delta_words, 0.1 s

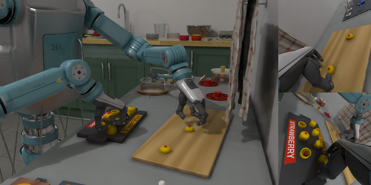R -84 325 718, 0 100 0, 91 0 42, 14, tips 17 25 106, 18 65 108, 7 43 71. L 158 308 737, 0 100 0, -57 0 82, 33, tips 16 -14 109, 15 -79 110, 7 -43 74. Base. Camera 346, 0 27 96, 100 1 0

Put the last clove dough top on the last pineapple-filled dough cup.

R right 0 close 1t500500500m500500500 L down 18 close 7t501495498i501504498m500500500 B500500500
